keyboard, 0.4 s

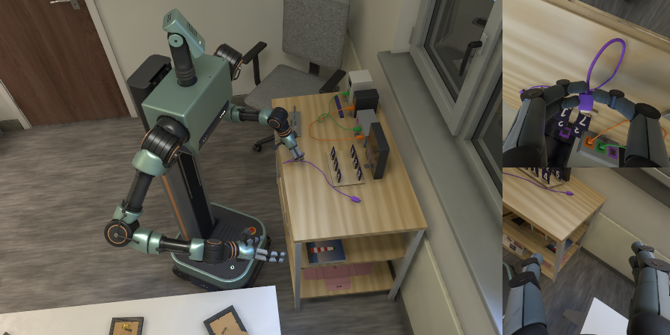R -38 1417 780, 82 49 30, 52 -38 -77, 126, tips 0 -75 146, 12 74 147, -12 74 147. L 94 1487 1265, 34 93 -15, -30 26 92, 11, tips 0 17 130, 12 -7 131, -12 -15 131. Base. Camera 1558, -6 77 63, 100 8 0

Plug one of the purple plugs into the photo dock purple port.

L> d6 r3 w20 i1 e1 j1 x11
